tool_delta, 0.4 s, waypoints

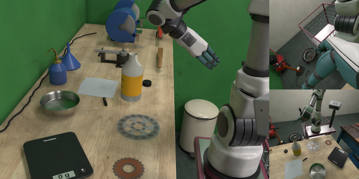R 276 398 1018, 52 57 63, 57 32 -76, 96, tips 15 -12 123, 21 106 124, 4 106 125, -13 107 122. Camera 666, 3 49 87, 100 -6 0

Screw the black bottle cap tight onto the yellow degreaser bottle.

R435434513470447555500r500500500
